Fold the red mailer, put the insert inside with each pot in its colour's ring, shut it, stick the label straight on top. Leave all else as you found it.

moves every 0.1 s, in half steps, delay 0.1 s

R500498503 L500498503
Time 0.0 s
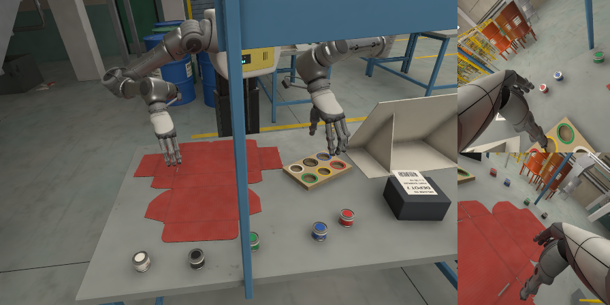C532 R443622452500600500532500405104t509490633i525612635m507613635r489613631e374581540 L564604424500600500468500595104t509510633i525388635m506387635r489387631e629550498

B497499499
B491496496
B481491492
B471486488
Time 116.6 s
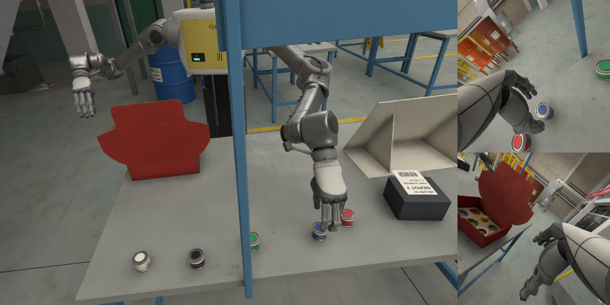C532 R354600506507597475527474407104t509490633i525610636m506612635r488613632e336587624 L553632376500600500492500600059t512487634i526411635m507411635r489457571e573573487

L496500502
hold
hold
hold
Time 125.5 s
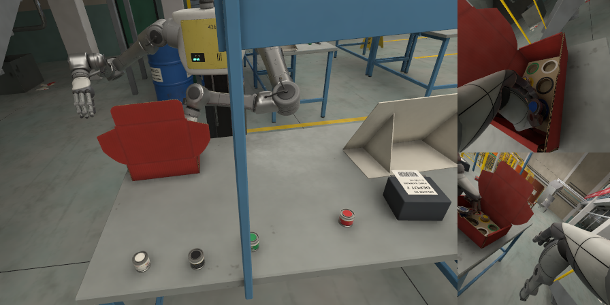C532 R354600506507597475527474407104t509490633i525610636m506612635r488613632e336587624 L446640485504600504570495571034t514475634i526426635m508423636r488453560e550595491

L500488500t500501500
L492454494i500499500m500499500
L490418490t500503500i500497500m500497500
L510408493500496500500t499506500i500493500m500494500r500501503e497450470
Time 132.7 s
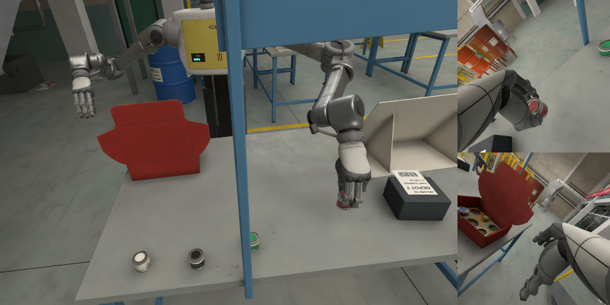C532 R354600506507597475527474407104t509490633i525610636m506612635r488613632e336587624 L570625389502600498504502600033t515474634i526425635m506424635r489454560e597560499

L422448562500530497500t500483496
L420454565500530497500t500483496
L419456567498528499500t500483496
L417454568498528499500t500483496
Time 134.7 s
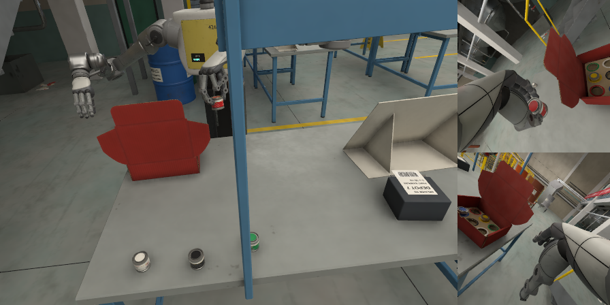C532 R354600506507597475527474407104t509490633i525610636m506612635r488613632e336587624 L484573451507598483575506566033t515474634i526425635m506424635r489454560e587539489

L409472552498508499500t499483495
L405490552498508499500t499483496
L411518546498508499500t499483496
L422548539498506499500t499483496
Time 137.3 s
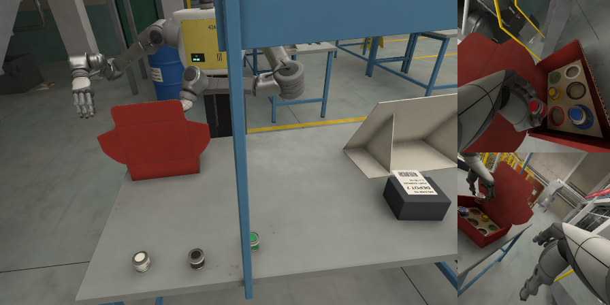C532 R354600506507597475527474407104t509490633i525610636m506612635r488613632e336587624 L446620470510597478582505557033t515474633i526425635m507424635r489454560e550573480

L504574495t498483496
L505578496t498483495e503542520
L504564501t498483495
L498536509t498483495
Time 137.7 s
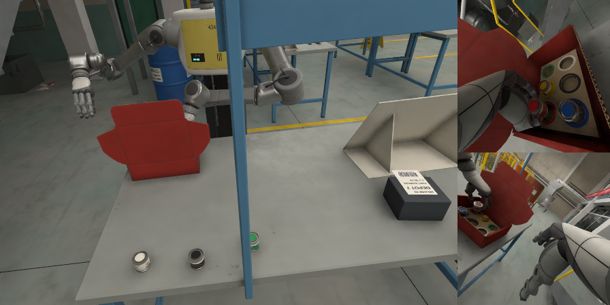C532 R354600506507597475527474407104t509490633i525610636m506612635r488613632e336587624 L447634469510597478582504557033t515473633i526425635m507424635r489454560e551581483

L497512510503500502500t498483496
L502506504512500507500t498483496
L506510495520500510500t498483496
L507514490523500512500t498483496
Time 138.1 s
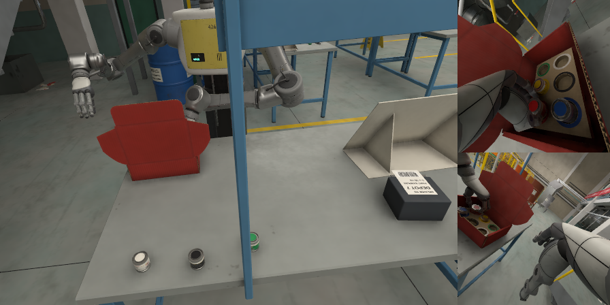C532 R354600506507597475527474407104t509490633i525610636m506612635r488613632e336587624 L446638470507598484582503557033t515474634i526426635m507425635r489454560e551584485

L507514490520500510500t498483496
L505506494511500506500t498483496
L503500500t498483495
Lt498483495
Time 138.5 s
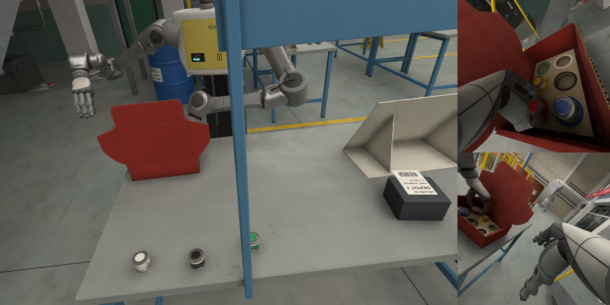C532 R354600506507597475527474407104t509490633i525610636m506612635r488613632e336587624 L447641468503600495582501558033t515474634i526426635m507424635r489454560e555583485

Lt497483495
Lt498489498i499505499m500505499
Lt499497500i500501500m500501500
L502496501t500501500i500499500m500499500
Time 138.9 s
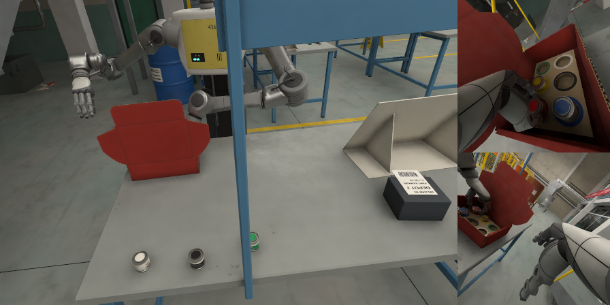C532 R354600506507597475527474407104t509490633i525610636m506612635r488613632e336587624 L447640468502600495582501558033t515474634i526425635m507424636r489454560e556583485

hold
L500484503t500501500i500499500m500499500
L491448506i500499500
L488418509500502500500t499503500i500496500m500496500e487450473
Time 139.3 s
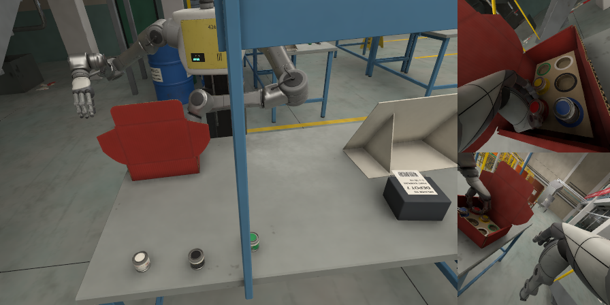C532 R354600506507597475527474407104t509490633i525610636m506612635r488613632e336587624 L447638469502600495582501558037t514476634i526424635m507422636r489454560e555583485

L503408517500506500500t499507500i500492500m500492499r500502504e503438475
L529420524500510500500t498510500i500489500m500490499r500501506e532442487
L567450527502512501500m500492500r500501506e568456505
L593480526502514501500t499505500i500495500r500501506
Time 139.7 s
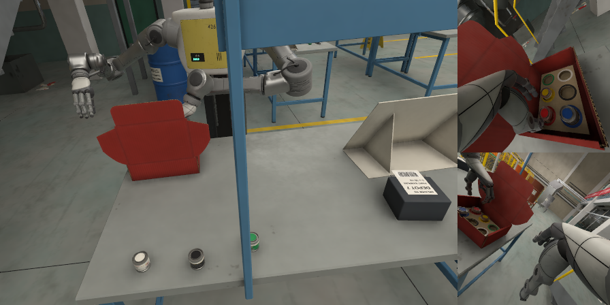C532 R354600506507597475527474407104t509490633i525610636m506612635r488613632e336587624 L449621472502600494584502554054t513484634i526414635m507414635r489455565e557572481

L606500518503512500500r500501505
L606512508503508500500r500501504
L606518498503506500500
L605522493
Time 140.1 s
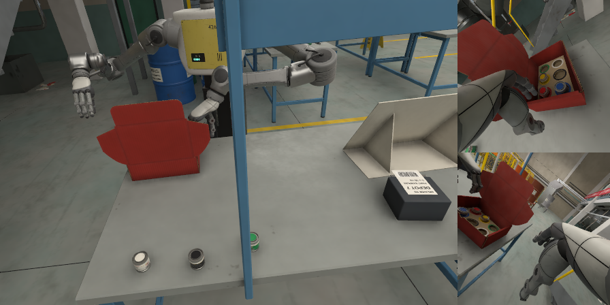C532 R354600506507597475527474407104t509490633i525610636m506612635r488613632e336587624 L470621475501600495588502547060t512487634i526411635m507411636r489456571e579566488

L603524489e586466556
L602524486500496500500e576464556
L603524482500494500500
L603524479503492500500
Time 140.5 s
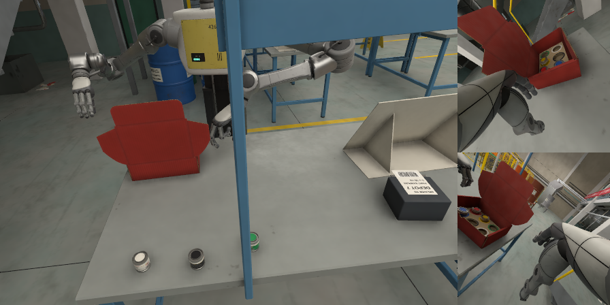C532 R354600506507597475527474407104t509490633i525610636m506612635r488613632e336587624 L492626472501600496588502548060t512487634i526411635m507411636r489457571e597560500

L601520478503488500500
L601518478500484500500
L601516478500482500500
L601512480502482501500
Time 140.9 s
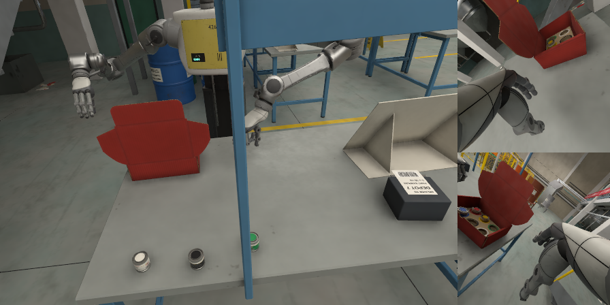C532 R354600506507597475527474407104t509490633i525610636m506612635r488613632e336587624 L513631467501600497583501556060t512487634i526411635m507411636r489457571e610553513

L605506483500478500500
L603500489500474500500
L604494497500472500500
L604486504500468500500
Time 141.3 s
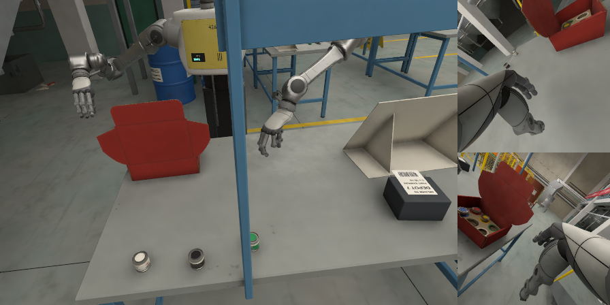C532 R354600506507597475527474407104t509490633i525610636m506612635r488613632e336587624 L535632463500600497572501569060t512487634i526411635m507411636r489457571e618545525

L599478514500466500500
L595474520501464498500
L591476522501464498500
L576482519502468501500
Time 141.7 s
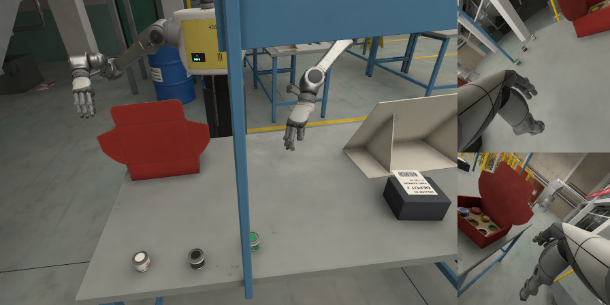C532 R354600506507597475527474407104t509490633i525610636m506612635r488613632e336587624 L556627466501600498553501585060t512487634i526411635m507411636r489457571e624533538

L543490512502482501500
hold
L502500501
hold
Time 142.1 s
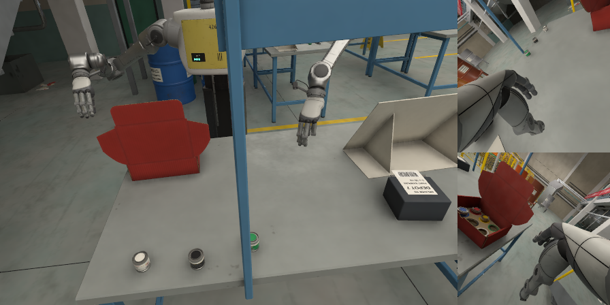C532 R354600506507597475527474407104t509490633i525610636m506612635r488613632e336587623 L564625468501600499543501590060t512487634i526411635m507411636r489456571e624525543

B502500498
B508500487
B519499469
B530498452
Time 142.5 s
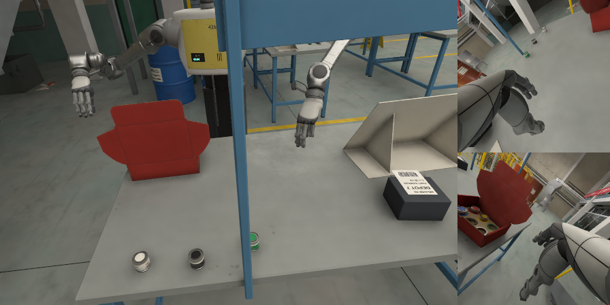C532 R351600508506597475525474407104t509490633i525610636m506612635r488613632e336587624 L560625464501600499545501589060t512487634i526411635m507411636r489457571e623525540

B537497442
B539497439
B535498444
B527499455
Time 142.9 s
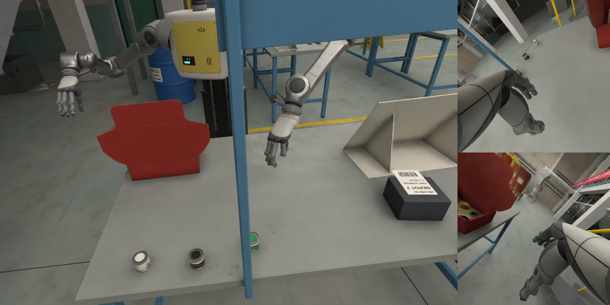C532 R331601514502597474509474404104t509490633i525610636m506612635r488613632e336587633 L530626437501600499560500580060t512487634i526411635m507411636r489456571e606525505

L506494509497500500500 B516499473
hold
hold
hold
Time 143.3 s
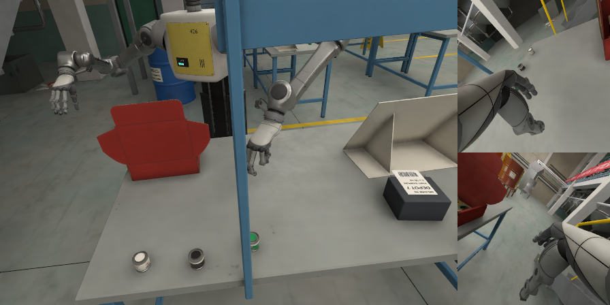C532 R324600520501597474503474403104t509490633i525610636m506612635r488613632e337587639 L517625429501600498565501576060t512487634i526411635m507411636r489456571e595524487

hold
hold
hold
hold
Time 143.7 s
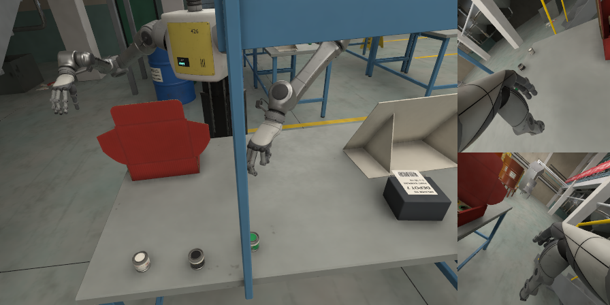C532 R324600520501597474503474403104t509490633i525610636m506612635r488613632e337587638 L518626429501600498565501576060t512487634i526411635m507411636r489456571e595525487

hold
L493502462500498500500
L485506422500496500500
L478508405502496501500
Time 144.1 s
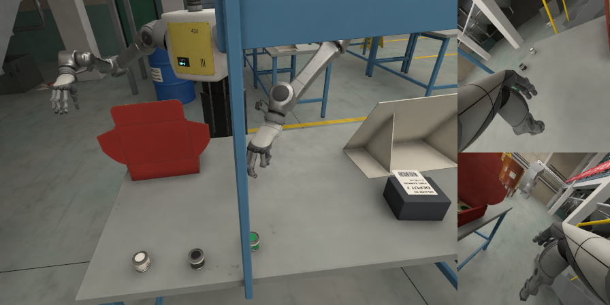C532 R325600520500597474503474403104t509490633i525610636m506612635r488613632e337587638 L517626424500600498564501577060t512487634i526411635m507411636r489456571e595527486

L478504405500494500500
L480500406498492499500
L479498407498490499500
R500498503 L477500406500488500500
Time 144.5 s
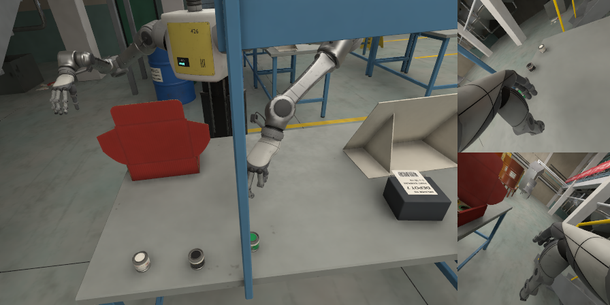C532 R324600520500597474503474403104t509490633i525610636m506612635r488613632e337587638 L512628403500600500560500580060t512487634i526411635m507411636r489456571e590537476

L478502405497486500500
L480506406497484500500e448540446
L480510406498482499500
L480512406498482499500
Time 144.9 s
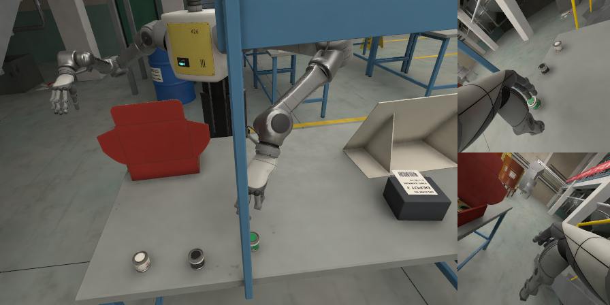C532 R324600520500597474503474403104t509490633i525610636m506612635r488613632e337587638 L507629383500600500552500586060t512487634i526411635m507411636r489456571e580546466

L481514414498482499500
L489510447497488500500
L499502482497494500500
hold
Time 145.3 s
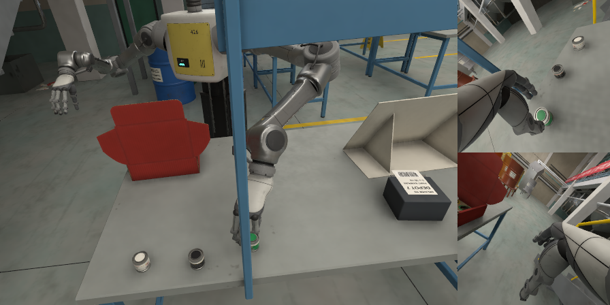C532 R324600519501597474503474403104t509490633i525610636m506612635r488613632e337587638 L504632368500600501543499590060t512487634i526411635m507411636r489456571e569553457

hold
L507524500t500498500i500502500m500502500
L510550497t501494500i500505500m500505500
L508554499t501491500i500509500m500509500
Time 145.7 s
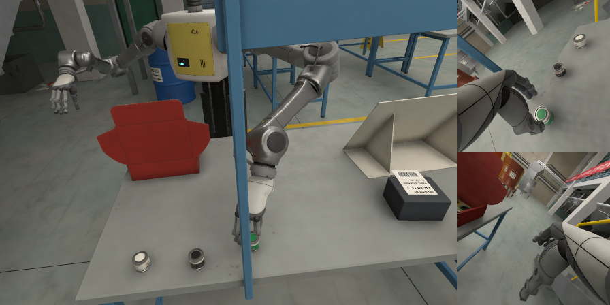C532 R324600520501597474503474403104t509490633i525610636m506612635r488613632e337587638 L505635368500600500543500590058t513486634i526412635m507412636r489456571e568554457

L504538501t502490500i500510500m500510500
L502520504t500501500i500511500m500511500
Lt500499500i499501500m500501500
Lt500493499i499503499m500503499r500500499
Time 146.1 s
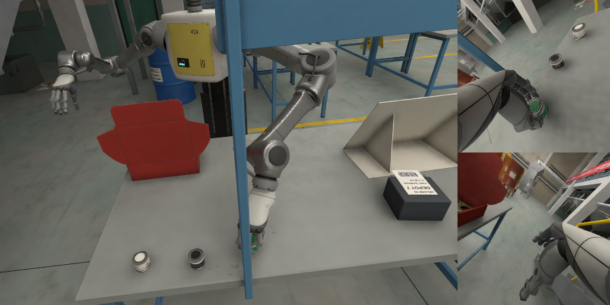C532 R324600520501597474503474403104t509490633i525610636m506612635r488613632e337587638 L506643368500600500543500590039t514480634i526425636m507424636r489456571e567560457

Lt500499500i500502500m500502500r500500501
Lt500498500i500504500m500505500
Lt500497500i500501500m500501500r500500501
Lt501487498i499503499m500503498r500500497
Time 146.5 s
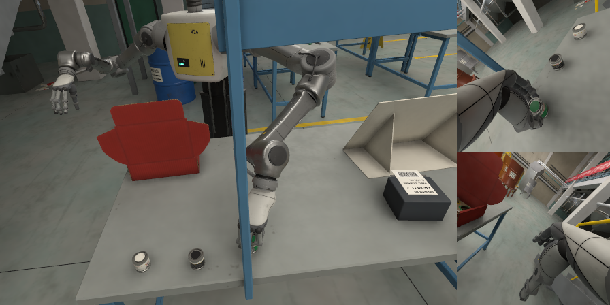C532 R324600520501597474503474403104t509490633i525610636m506612635r488613632e337587638 L506642368500600500543500590036t514478634i526426635m507426636r489457572e567560457

Lt502481496i499506498m500506497
Lt501483496i499508498m500507497r500500497
Lt501483496i499510498m500509497r500500497
Lt500489498i499508499m500506499r500500497
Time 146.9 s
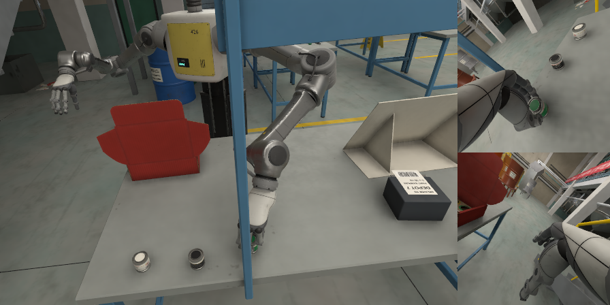C532 R324600520501597474503474403104t509490633i525610636m506612635r488613632e337587638 L506642368500600500543500590033t515474634i526425635m507426635r489456568e567560457

L499496502t500489498r500500497
Lt501488498r500500497
Lt501488497i499507498m500506498r500499497
L500498503t501487497r500499497
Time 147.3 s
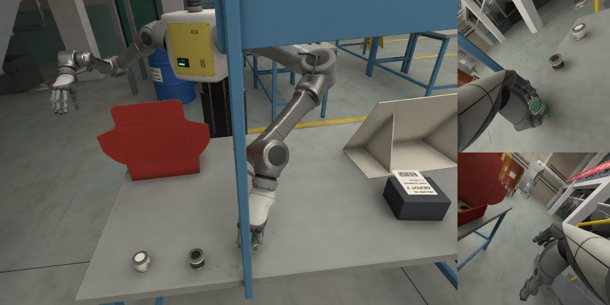C532 R324600520501597474503474403104t509490633i525610636m506612635r488613632e337587638 L505642368500600500543500590033t514475634i526425636m507426635r489456564e567560457

Lt501487497r500499497
L499474504t501487497m500505498r500499498
L498432506t501487497
L491404516498502499500t501486497m500506498r500498499
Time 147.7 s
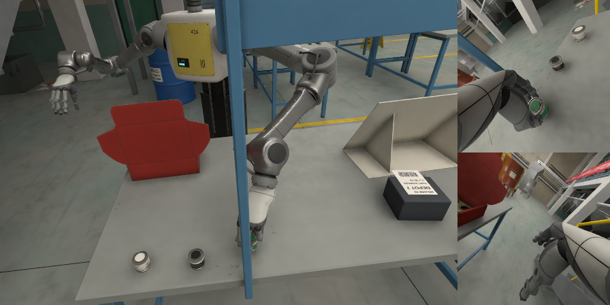C532 R324600520501597474503474403104t509490633i525610636m506612635r488613632e337587638 L505639368500600500543500590033t514475634i526425635m507427635r489455561e568559457

L474404535498504499500t501487497e518444506
L453422550497506500500t501485497i499508498e512456504
L435442559499506502500t501483496i499509498m500508498
L422458562500506500500t501482496
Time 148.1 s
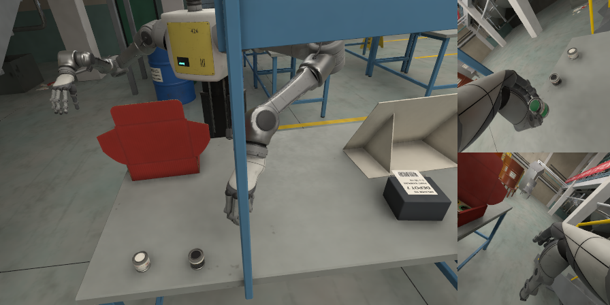C532 R324600520501597474503474403104t509490633i525610636m506612635r488613632e337587639 L498621376500600497545502589033t514475634i526425635m507426635r489453560e572548459

L416460560500506500500t501482496
L417460558499506502500t501482496m499508497
L417456558497506500500t501482496i499510498
L418452557497506500500t501482496
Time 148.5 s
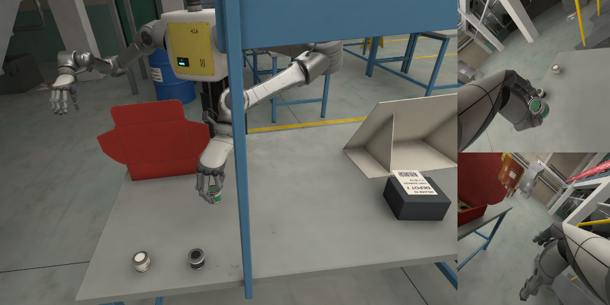C532 R324600520501597474503474403104t509490633i525610636m506612635r488613632e337587638 L481613388499600496549504587032t514474634i526425635m507427635r489453560e570547458

L420448555497506500500t501482496
L424444553499506502500t501482496e462490474
L426440553499506502500t501482496e462482474
L428438554497506500500t501482496e459484475
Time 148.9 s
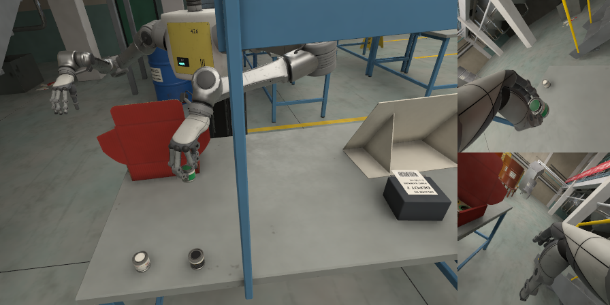C532 R324600520501597474503474403104t509490633i525610636m506612635r488613632e337587638 L464602399499600494552506585032t514474634i526425635m506427635r489453560e564547453

L432436555498506499500t501482496e456488475
L435432554498508499500t501482496
L437434555497508500500t501482496
L437430555497508500500t501482495
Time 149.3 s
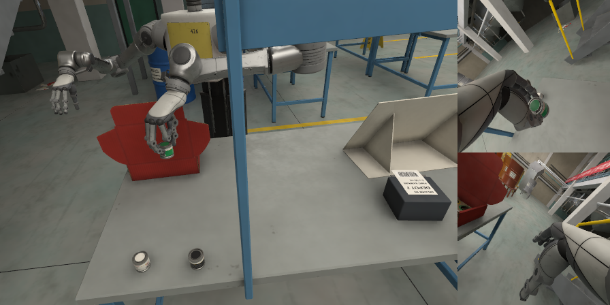C532 R324600520501597474503474403104t509490633i525610636m506612635r488613632e337587638 L449588411499600492556507582032t514474634i526425635m506427635r489453560e555544448

L440430558497508500500t501482495
L443430560497508500500t501482496m500507498
L446430560497506500500t501483496e440466481
L447428562497506500500t501483496e439458482
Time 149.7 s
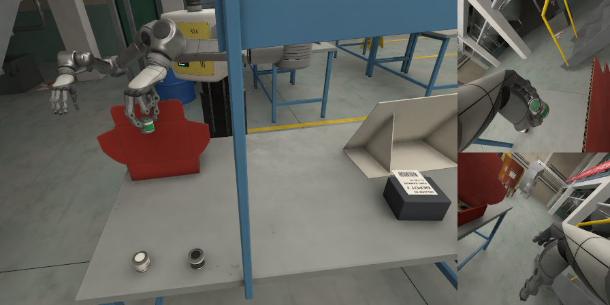C532 R324600520501597474503474403104t509490633i525610636m506612635r488613632e337587638 L436573423498599489561510579032t515474634i526425635m506427635r489453560e544539443

L449430566497508500500t501483495i498510497
L452434572497510500500t501483495
L454442576497508500500t501483495
L454456583497508500500t501482496
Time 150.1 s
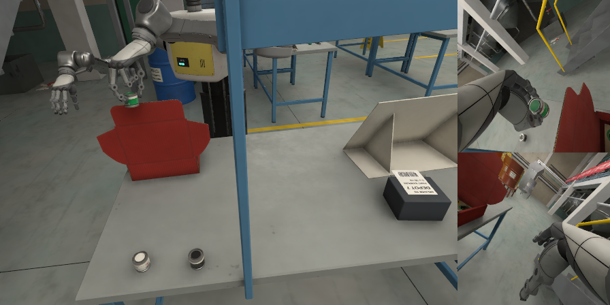C532 R324600520501597474503474403104t509490633i525610636m506612635r488613632e337587638 L425559437497599487565512575032t515474634i526425635m506427635r489453560e531531440

L455478588496508499500t501482496
L463512587496510499500t501483496
L473548577497510500500t501482496
L483576560497510500500t501482496
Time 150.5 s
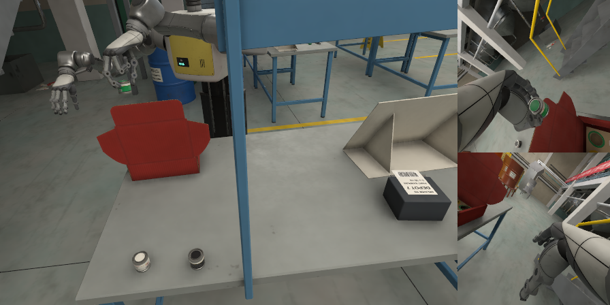C532 R324600520501597474503474403104t509490633i525610636m506612635r488613632e337587638 L416558455496599484570514570032t515474634i526425635m506427635r489453560e515527439

L492594544497510500500t501482496e472564497
L496600532496510502500t501485497i499509498m501506498e484568498
L499602524496510502500t500488498i499507499m501504499
L500606520497510500500t500488498
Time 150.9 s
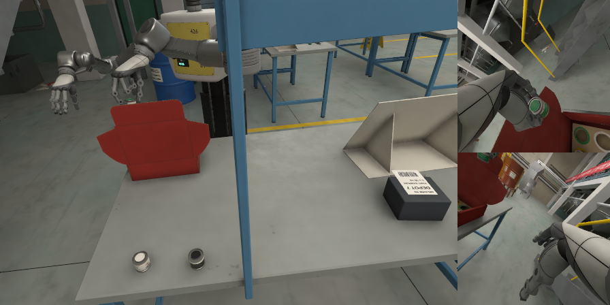C532 R324600520501597474503474403104t509490633i525610636m506612635r488613632e337587638 L413578464494598481574517565032t514475634i526425635m507427635r489453560e508539438

L502606514497510500500t500488497
L503606510494510501500t500488497e513576509
L503604510494510501500t501486497i498509498m500506498e513572512
L502600507496508502500t501484496e514568515
